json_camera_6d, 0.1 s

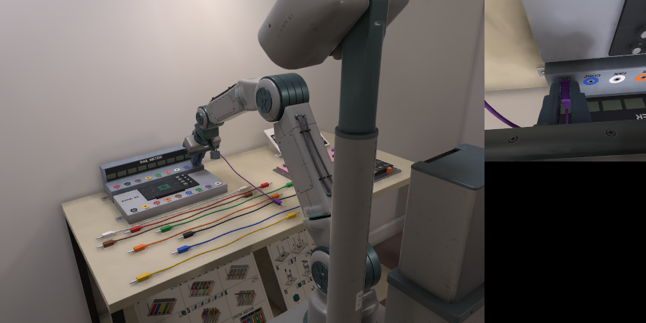R -156 -5 1335, -28 58 77, -84 25 -49, 11. Base. Camera 570, -5 -92 -39
{"arm": {"position": [-0.156, -0.005, 1.335], "rotation": [0.473, 0.777, -0.414, -0.836, 0.248, -0.490], "gripper": 0.011}, "base": [0.000, 0.000, 0.000]}

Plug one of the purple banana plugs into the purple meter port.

{"arm": {"position": [-0.155, -0.006, 1.333], "rotation": [0.473, 0.778, -0.414, -0.836, 0.248, -0.489], "gripper": 0.022}, "base": [0.000, 0.000, 0.000]}
